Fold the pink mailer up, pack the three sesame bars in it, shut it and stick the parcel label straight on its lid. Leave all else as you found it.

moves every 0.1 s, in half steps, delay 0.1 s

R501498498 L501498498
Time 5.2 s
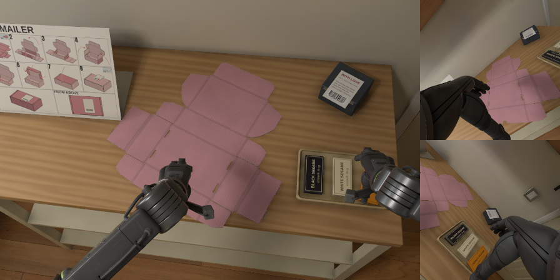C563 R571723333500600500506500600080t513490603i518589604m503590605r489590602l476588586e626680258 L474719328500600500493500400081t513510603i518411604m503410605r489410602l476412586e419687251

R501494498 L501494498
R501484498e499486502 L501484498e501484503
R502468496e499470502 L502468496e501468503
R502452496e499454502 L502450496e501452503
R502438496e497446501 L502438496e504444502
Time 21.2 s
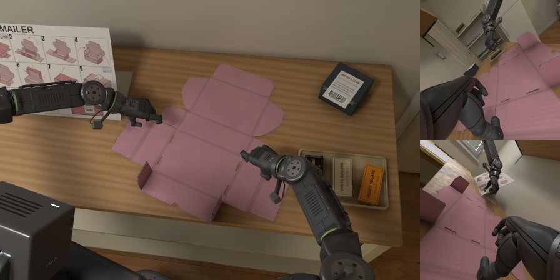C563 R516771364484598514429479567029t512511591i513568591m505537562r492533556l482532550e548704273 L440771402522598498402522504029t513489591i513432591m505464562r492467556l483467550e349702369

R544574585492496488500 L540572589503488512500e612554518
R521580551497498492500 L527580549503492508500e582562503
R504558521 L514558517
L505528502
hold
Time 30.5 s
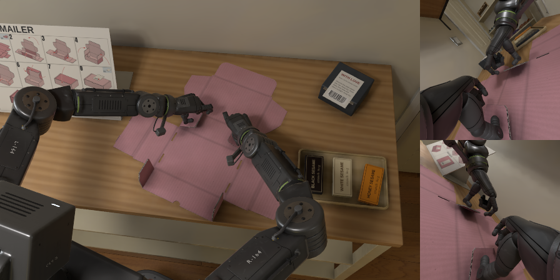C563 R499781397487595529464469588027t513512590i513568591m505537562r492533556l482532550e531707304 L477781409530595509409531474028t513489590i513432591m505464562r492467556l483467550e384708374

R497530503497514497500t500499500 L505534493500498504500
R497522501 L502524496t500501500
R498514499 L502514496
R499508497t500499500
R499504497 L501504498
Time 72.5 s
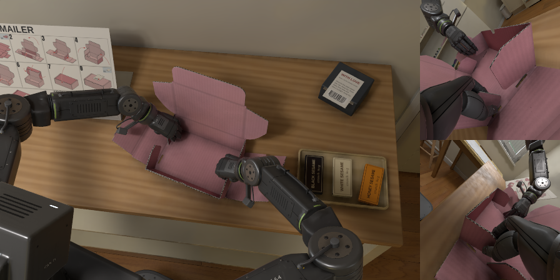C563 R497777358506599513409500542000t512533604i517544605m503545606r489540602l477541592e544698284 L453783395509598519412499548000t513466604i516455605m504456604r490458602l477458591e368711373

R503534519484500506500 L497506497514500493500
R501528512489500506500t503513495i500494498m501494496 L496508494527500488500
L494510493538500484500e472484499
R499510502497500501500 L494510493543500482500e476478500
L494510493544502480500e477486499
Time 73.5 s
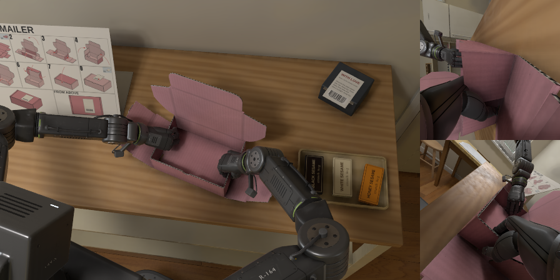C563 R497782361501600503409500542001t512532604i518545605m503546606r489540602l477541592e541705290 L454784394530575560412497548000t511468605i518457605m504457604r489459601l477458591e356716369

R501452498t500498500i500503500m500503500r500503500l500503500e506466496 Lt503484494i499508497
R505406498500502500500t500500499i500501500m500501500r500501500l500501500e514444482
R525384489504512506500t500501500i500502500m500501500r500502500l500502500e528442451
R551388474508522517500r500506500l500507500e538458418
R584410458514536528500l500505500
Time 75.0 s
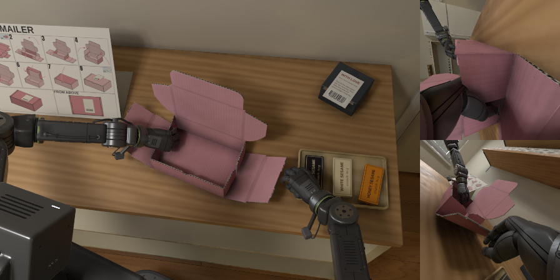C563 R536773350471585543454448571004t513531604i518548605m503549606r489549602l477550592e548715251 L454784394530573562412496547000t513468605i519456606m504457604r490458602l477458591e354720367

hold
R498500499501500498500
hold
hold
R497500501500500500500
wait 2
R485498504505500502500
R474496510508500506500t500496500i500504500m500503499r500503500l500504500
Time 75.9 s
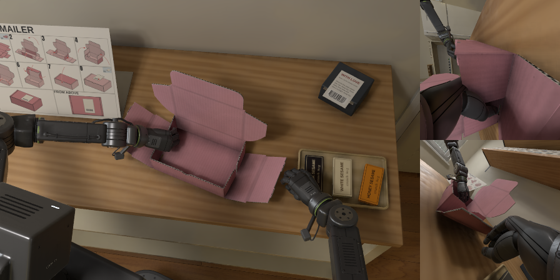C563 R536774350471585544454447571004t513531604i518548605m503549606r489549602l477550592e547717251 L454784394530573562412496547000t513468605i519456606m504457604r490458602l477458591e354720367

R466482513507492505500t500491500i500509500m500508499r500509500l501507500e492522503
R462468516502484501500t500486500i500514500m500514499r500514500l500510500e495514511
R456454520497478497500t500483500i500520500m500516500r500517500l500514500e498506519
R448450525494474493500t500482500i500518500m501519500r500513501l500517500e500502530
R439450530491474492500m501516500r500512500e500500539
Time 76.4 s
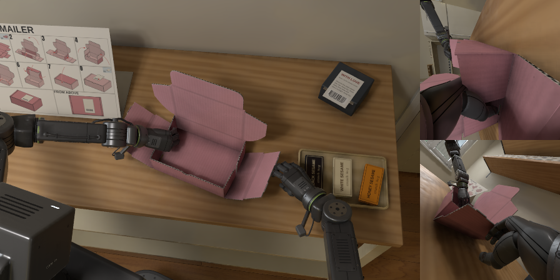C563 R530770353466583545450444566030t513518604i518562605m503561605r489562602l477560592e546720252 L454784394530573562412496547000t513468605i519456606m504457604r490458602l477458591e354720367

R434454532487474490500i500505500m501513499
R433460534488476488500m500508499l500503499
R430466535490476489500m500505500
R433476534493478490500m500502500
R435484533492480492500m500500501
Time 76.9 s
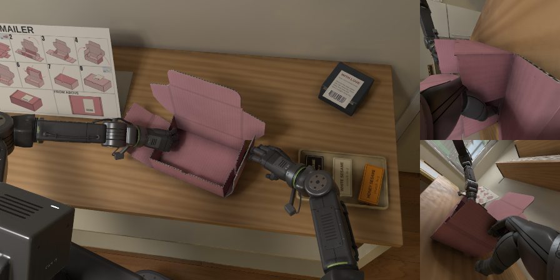C563 R517761359465588531435453560057t513506604i518573605m504579604r489574602l477574592e546719261 L453784394530573562412496547000t513468605i519456606m504457604r490458602l477458591e354720367

R440494528m500498501
R446500524m500497501
R450512520501496498500m500497500
R454518519m500497500
R460528517500494500500m500497500e486514531
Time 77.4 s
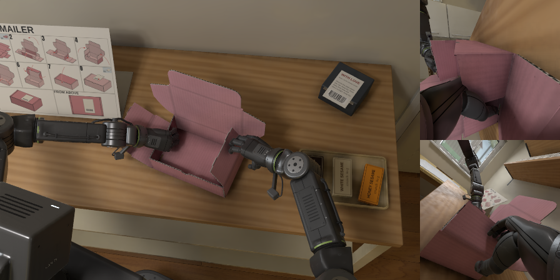C563 R505760365466591525428458555055t513506604i517571605m504576605r489574602l477575591e545719271 L453784394530573562412496547000t513468605i519456606m504457604r490458602l477458591e354720367

R467534516498494499500i500504500
R472540514493492490500i500505500
R477544512487490479500i500505500
R482546512481486470500i500504500
R489546510477484464500t500504500i500498500m500497500r500497500l500496500
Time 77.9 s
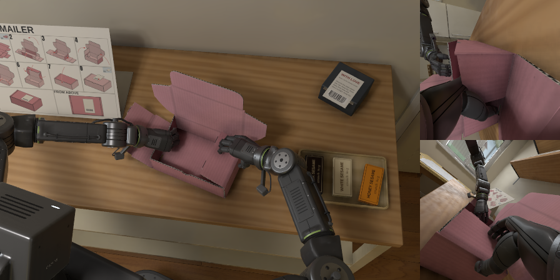C563 R498768368470594519422465552055t513506604i517575605m503573605r489574602l477575591e541721280 L454784394530573562412496547000t513468605i519456606m504457604r490458602l477458591e354720367

R492540509476484459500t500506500i500490500m500495500r500492500l500494500
R495534507479484458500t500509500i500488500m500493500r500488500l500492500
R498528504483484464500t500501500i500488500m500501500r500490500l500494500
R500528500488486473500t500509500i500500499m500499500r500499500l500498500e484480541
R503526497490492483500i500503500e488490527
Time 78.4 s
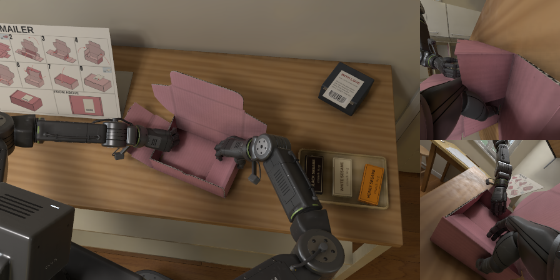C563 R498776369493600504411492546044t513510604i517565605m503568605r489563602l477567592e538717289 L454784394530573562412496547000t513468605i519456606m504457604r490458602l477458591e354720367

R504524495493496486500t500511499i500502500m500496500r500499500l500499500
R504520495494498489500t500507499i500497500r500498500l500498500
R504516495t500506500i500494500m500497500l500497500
R504512495t500507500i500493500m500497500r500498500l500497500
R504508495t500507499i500494499m500496499r500497500l500497500
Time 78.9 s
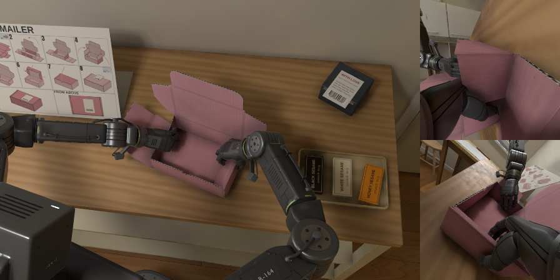C563 R499780369504600498409504542035t513517604i517564605m503566605r489563602l476564592e536715293 L454784394530573562412496547000t513468605i519456606m504457604r490458602l477458591e354720367

R503506497t501509498i500494499m500495499r500498500l500497500
Rt501510498i500493499m500495500r500498500l500497500
R501502498t501509498r500498500
Rt501510498i500493499m500496500l501498500
Rt501512497i500492498m500496499r500498500l501497500
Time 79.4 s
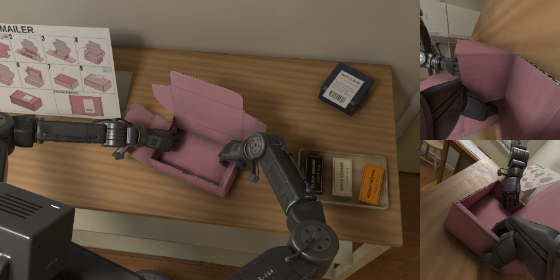C563 R500782368504600498409505542024t513523603i517559605m503560605r489560602l476560592e537716293 L454784394530573562412496547000t513468605i519456606m504457604r490458602l477458591e354720367

Rt501513497i500491498m500495499r500498500
Rt501514497i500491498r500497499l500498500
Rt501516496i500490498m500495499
Rt502517495i500489497m500494498l500499500
Rt502519494i500488497m500493498l500498500
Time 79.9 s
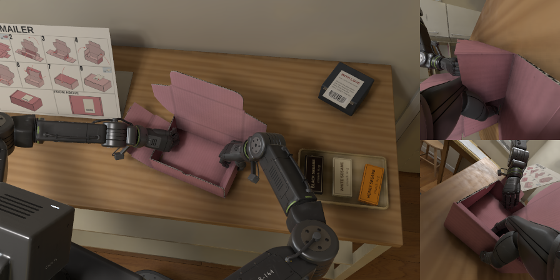C563 R500782368505600498409505542021t513524604i518557605m503558605r489557602l477557592e537716293 L454784394530573562412496547000t513468605i519456606m504457604r490458602l477458591e354720367

Rt502520493
Rt502521493i499488497
R498500499504502506500t502523492i499487497m501493498
R501498498507502518500
R503496497513500530500t503525490i500486495r501498500
R504496495517500536500t503525490m500492497
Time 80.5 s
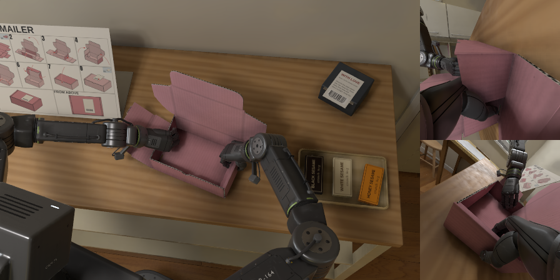C563 R501781368501600499410501543020t513524604i517557605m504557605r489557601l477555592e537717292 L454784394530573562412496547000t513468605i519456606m504457604r490458602l477458591e354720367

R506496496518500534500t503526490i499485495r500497500
R506496496514502528500
R505498498t503525489i499485495m500492497r500496499 Lt500485494r499500500
R501500498501500503500t504526488i500483494m500490496l500499500
R498500499497500492500t504526487i500483493m500490496r501496499l500498500
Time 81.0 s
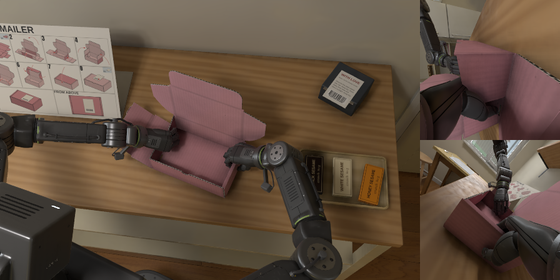C563 R502781367480598509412478542011t512530603i517554604m504554604r489555602l477556592e538723286 L454784394530572562412496547000t513467604i519456606m504457604r490458602l477458591e354720367

R498500499494500484500t504527487i500483493m500490496l500497500
R497500501494500484500t504527486i499483493
Rt504525487i499485494m501492497r500498500l500497500
Rt504526485i499483493m501491497
Rt505528484m501490496r500497499
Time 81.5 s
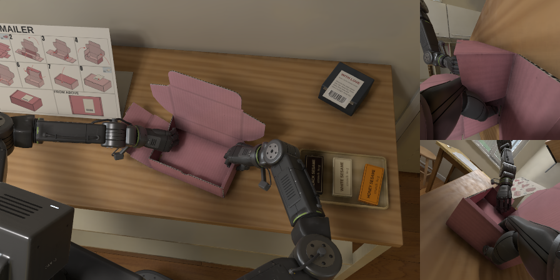C563 R502781367488599506410487542003t513534602i516550604m503550603r490552601l477553592e538721287 L453784394530572562412496547000t513467604i519456606m504457604r489458602l477458591e354720367

Rt505530483i502481492m500489496r500497499l501498499
Rt506531481i503480491r500497499l501497499
R500500500499502497500t506532480m500489495
R500506500503502488500t505530482i503481491l500499500e504488502
R500514500509502480500t504527486i502483493m500491496
R500520500517502470500t504524488i501485494m500492496
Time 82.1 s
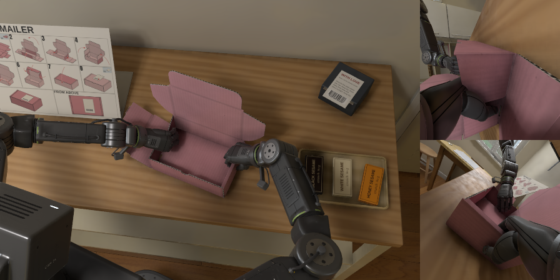C563 R502782367492599506410490542003t513533602i516549604m503550604r490551601l476552592e538720287 L453784394530572562412496547000t513467604i519456606m504457604r489458602l477458591e354720367

R502524501526502466500t503521490i499487495m501493497r500498500
R502528501534502467500t501519491i498492497r500499500
R504530502537502470500t502519491i499490496m501495499
R504530502540504474500t502521490i500488496r500498499l501499500
R503526499540504474500t503526486i500485494m500493498r500497499l501498500
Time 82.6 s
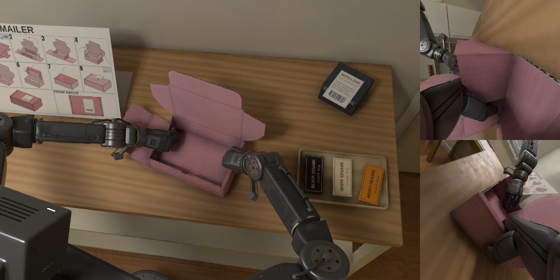C563 R502784368516594530410502543004t514534602i517550604m504551604r490552602l476551592e541717282 L453784394530572562412496547000t513467604i519456606m504457604r489458602l477458591e354720367

R501522498540504474500t504528484i500483493m500491496
R499520497538504473500
R499520497535504474500t504527485i498484493
R499522497532504477500m500492497l500498499
R503522499524502484500t503526486i498486494
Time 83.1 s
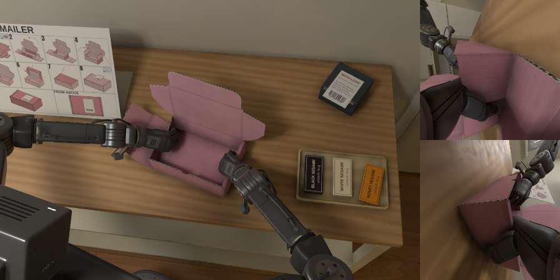C563 R502784368532581549412506547004t514533603i518549604m504550604r490551601l477550592e542720277 L453784394530572562412496547000t513467604i519456606m504457604r489458602l477458591e354720367

Rt502525487i500488495m500494497l500499500
Rt502522489i501490496m500495498
Rt501520491i500491497m500496498r500499500
Rt501518492i500492497
Rt501517493i499493497
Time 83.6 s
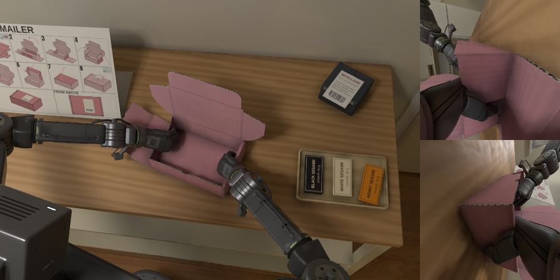C563 R502783368535578552413508548004t514532603i518549604m504550605r490550601l477549592e542723275 L453784394530572562412496547000t513467604i519456606m504457604r489458602l477458591e354720367

Rt501516494i499493498m500497499
R507522499t501515494i499494498
Rt501516494
R507522499513498495500t501515494
R506522501510498498500
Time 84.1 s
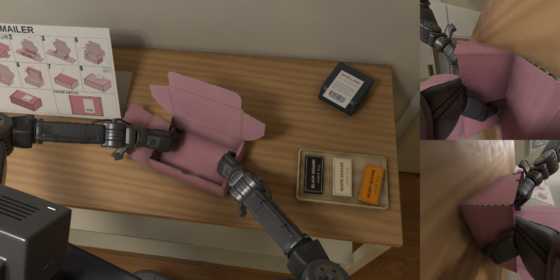C563 R502784368535578552413508548005t514531603i517549604m504550605r490550602l477549592e542723275 L453784394530572562412496547000t513467604i519456606m504457604r489458602l477458591e354720367

R506522501500496504500
R505520502489494510500 Lt500490496i498507497m500501500r500501500
R507520505480494515500 Lt500497499i499502499m500501500r500501500
R508518508474494519500t502516494 Lt500501500i500499500m500499500r500499500l500499500
R509514510471494522500i500494498e495458546 L499510502t500501500i501498500m500498500r500498500l500498500
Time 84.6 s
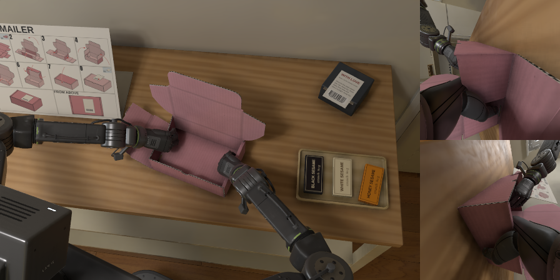C563 R502784368529584545411507546005t511531603i517548604m504549604r490550601l477549592e542720278 L453784394530572562412496547000t513468604i518455606m504457604r489459602l477458591e354720367

R509512510468494523500t504518493i500493498m500497499r500499500e491468546 L499502502500498500500t500499500i501500500m500499500l500499500
R506512511466496522500i500493497l500499500 L496472498480494506500t500500499i500499500m500499500r500498500l500499500
R506510511464498523500 L495436498458488512500t500504500i500496500m500496500r500495500l500496500
R505512509464498523500t502517493r500498499 L492404503441484516500t500511499i500488499m500489500r500488500l500486500e515390531
R504512506464498522500t502519492i500492497m500496498 L488394508433484514500t500501500i500498499m500498500r500496500l499494500e504416517
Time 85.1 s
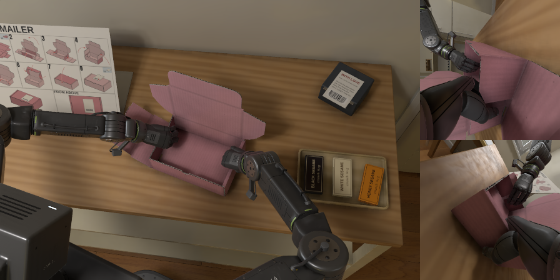C563 R502785370514596523409503542004t512532603i517549604m504549604r490550602l477549592e541714286 L452779393524582552410498544006t513471604i519452606m504453604r489454602l477455591e355714370

R504512506464500522500t503521491i500490497 L475396513430482505500t500497500i499501500m500501501l500498500
R504512506465500520500t503522490i500490496m500495498l500498500 L457402518433480495500i499505500
R502512505474500515500t503523489i500489496 L424426530442474483500t500496500i499503500
Rt502522490 L392452538454466476500
Rt502521490 L368474543460460472500r500500501
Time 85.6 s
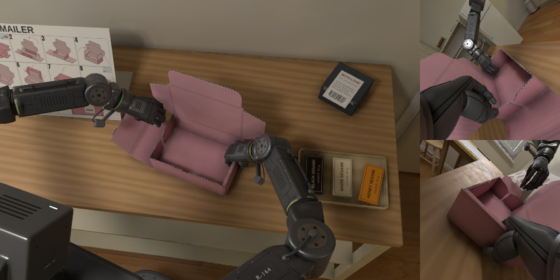C563 R503785370501600501409500541004t513532603i518549604m504549604r489550601l477549592e536716294 L443760396520597513405516527006t513470604i518451605m504452605r489452602l477450591e350703370

R499512497t501520491i499490496m500496499 L359486543465456470500e391514430
Rt501519492i499491497 L366510542476456465500e406516431
Rt501518492 L384536541487458459500e425534432
Rm500497499r500499500 L423576532497468462500e458564447
Rt500516493i500492497 L460602517501482468500e492590464
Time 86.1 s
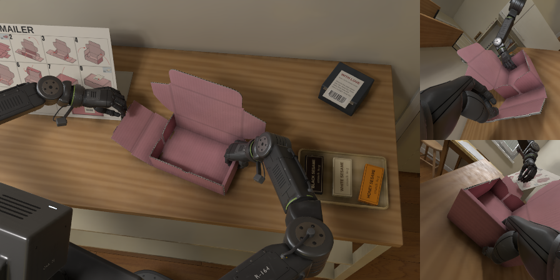C563 R503785370500600501409500541004t512532603i517549604m503549604r489549601l477549592e535717295 L417760404542591504410542493005t513470604i518452605m504452605r489452603l477450591e329707356

Rt500515494i500493497 L486586507503492479500e507576479
Rm500498499l501499499 L496550500
Ri500494498
Rt500517493i500493497 L501504498
Rt500520491i500491496m500496499l500499500
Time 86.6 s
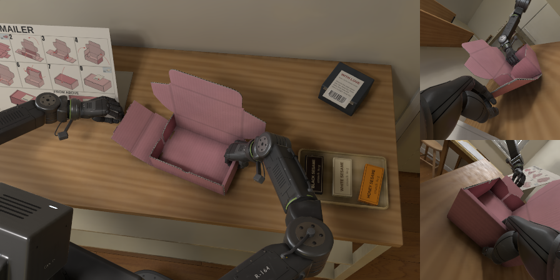C563 R503786371500600500409500541004t512532603i517549604m503549604r489549601l478549591e535717295 L414773406552585507416553489005t513470604i518452605m504452605r489452603l477450591e328719351

Rt501521490i499489496r501498500
Rt501524488i499488495m501495498
Rt501525488r501497499 L502502501
Rt501524488l500498499 L511508505501502494500
Rt501523489 L520510509500504489500t500503500i500497500m500496500r500497500l500497500e523538501
Ri500489496m500496499 L532492501501510492500t500509500i500491500m500491500r500491500l500492500e524534504
L539468491501516498500t500514500i500486500m500486500r500487500l500489501e519520506
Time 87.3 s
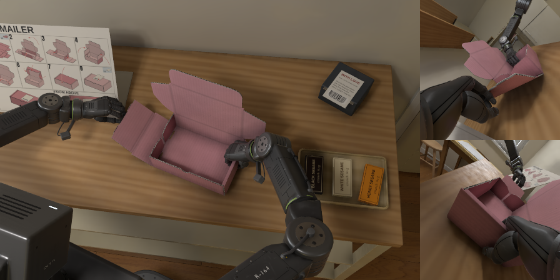C563 R503786371500600500409500541004t512532603i517548604m504549604r490549601l477548591e535717295 L417773407556583506418556491011t513472604i518449605m504449605r489449603l477447591e330723352

Rt501522490r500498499l501499500 L547450481499522506500t500517500i500483500m500484500r500484500l500484500e520504515
Rt500521490i500490496 L554448476500526511500t500518500i500482500m500482500r500483500l500484500e526496525
Rt500520491 L561450474501526513500i500488500m500484500l501489500e533484534
Rt500519492i500491497m500497499r500499500 L567454472500526515500m500487499
L570460469500524515500m500492499
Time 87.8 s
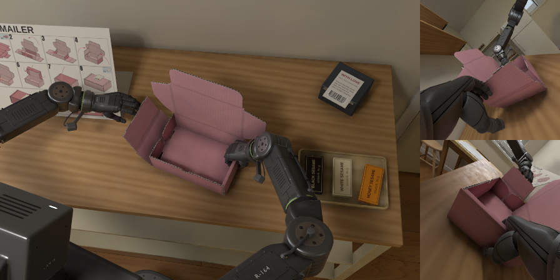C563 R503786371500600500409500541004t512532603i518549604m504549604r490549601l478549592e535717295 L427764403551586498414551505053t513493605i518428605m504427605r489428603l477428592e334723355

Rt499518492 L570468469501524513500l500497500
Rr500498499 L570478469501522512500
Rt499517493i499492497 L567486472501520512500m500500501r500499500
Rt499516493m500498499 L560494474m500501501
Rr500499500 L553502473m500502501
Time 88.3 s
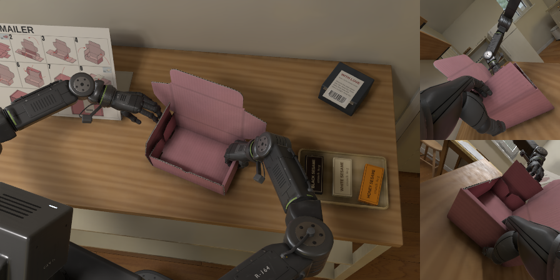C563 R503786371500600500409500541004t512532603i518549604m504549604r490549601l478549592e535717295 L441759396542590491412543519057t513495604i518427605m503422605r489427603l478426592e344721362

L548512475502504501500m500502500
Rt499518492m500497499 L543520477500504500500m500503500e529512508
Rt500521490i499490496m500496499r500497499 L536530483500506500500i501497500m500503500e532516507
Rt500522490i499489496 L532536486501506503500i501496500e532514507
L527540488504508511500i501495500e536506512
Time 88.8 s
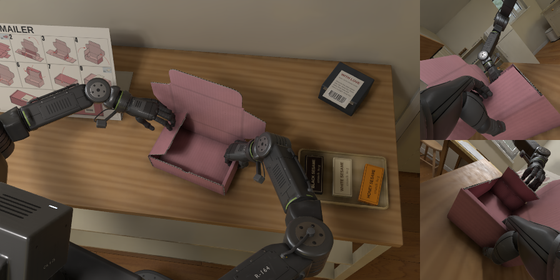C563 R503786371500600500409500541004t512532603i517549604m504549604r490549602l478549592e535717295 L450763392540591490412542522054t513495604i517430605m504426605r489426603l478426592e350722365

L524544491507510523500
L519546495512514533500i500496500
Rt500519491i501491496m500497499l500499500 L513548499513516541500t500497500i500502500m500503500r500502500l499501500
Rt500518492 L510542502516516544500t500495500i500509500m500505500r500508500l499507500
Rt500517493i500492497 L507534503516516544500t500492500i500511500m500507500r500512500l499510500
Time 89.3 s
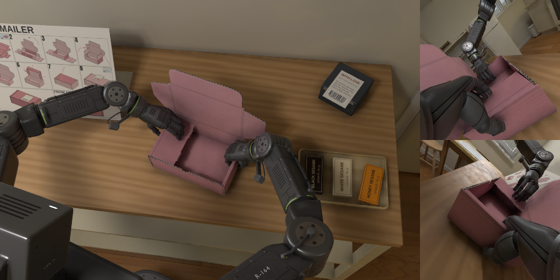C563 R503786371500600500409500541004t512532603i517549604m504549604r489549602l477549592e535717295 L454772391522597492408523532054t513494604i518426605m503428605r489427603l477428592e360722368

Ri499491497l500498499 L504530502514516537500t500489500i500512500m500499500r500511500
Rt500519491i499490496 L499528502512514527500t500493500i499501500m500501500r500502499l500500499
L496526500509508519500
Rl501499500 L495524502507504514500t500491499i500500499m500505500r500501500l500501500
Rt500521491i500489496m500496499 L493520501504502511500t500494499i500504499r500501500
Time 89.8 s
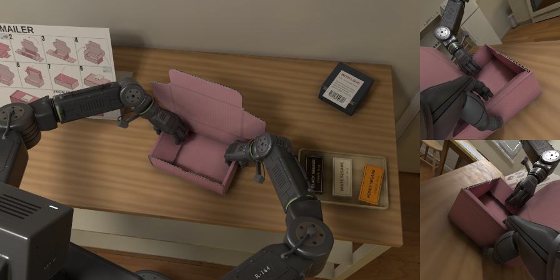C563 R503786370500600500409500541004t511532603i517549604m504549604r489549602l477549591e535717295 L453778392499600501409499542041t513486605i517433605m503432605r489436602l477434592e369718371

Rt501523489i500488495r501497499 L493518501503500508500t500495499i500506499m500504500l500503500
Rm500495498 L493514501t500494499i500506500m500504500r500502500l500503500
Rl500498499 L493510501t500493499i500505500r500501500l500503500
Rt500521491i500489496m500496499 L493506501t500492499i500505500m500504500l500503500
L495504502t500491499i500505500m500504500r500501500l500503500
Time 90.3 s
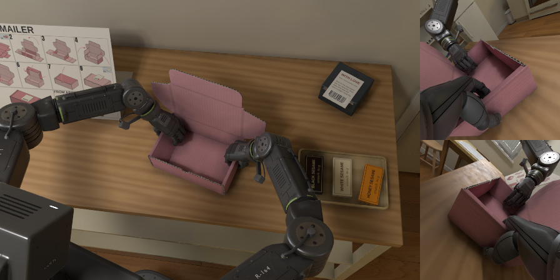C563 R503786370500600500409500541004t511532603i516549604m503549604r490549602l477549591e535717295 L452781392495600502410494542029t513480604i517439605m503438605r489438602l477439592e370718371

Rt500520491i501490496l501499500 Lt501491498i500507499m500504499l500503500
Rt500519492 Lt501490498i500508499m500505499l500503500
Rt499517493i500491497m501497499r500498499 Lt501488497i500509498m500505499r500502500l500503500
Rt499516493i499492497 Lt501487497i500509498
Rt499515494m500498499 Lt501486497i500510498m500505499
Lt501484496r500502500l500501500
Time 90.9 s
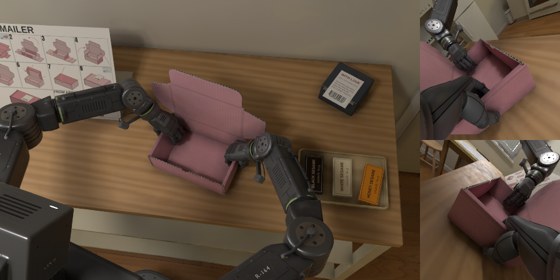C563 R503786371500600500409500541004t511532603i517549604m504549604r490549601l477549592e535717295 L452781392494600502410494542023t513477604i518442605m503441605r489441602l477444592e370718371

L498502499497500492500t501483495i500511497m500506498l500502500
Rt499517493m500497499 L496502500491500481500t501481494i500512497m500507498r500502500
Rt499519492i500491497 L493500501487500470500t502480493i499513496r500503500
Rt500520491i500490496m501496499 L492498503483500464500t502479493e475528487
L492498503485500465500t502478493i499514496m501507498r500503499l500501500
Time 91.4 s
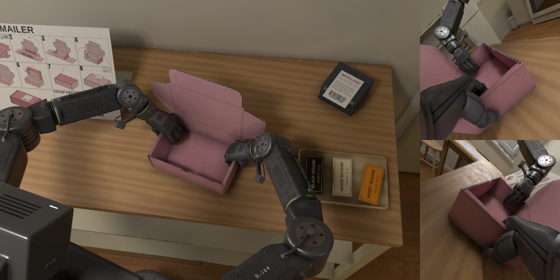C563 R503786370500600500409500541004t511532603i517549604m503549604r490549601l477549592e535717295 L451781393505600498410505542020t513476603i518444605m503443605r489443602l477446592e368721370

L491498505487500470500t502478492i500515495m501508497r501504499
Lt503478491l500503499
L495500502498498495500
L497500501503498508500t503478491i499515494m500508497r500504499
Rt499519492 L498500499508498517500
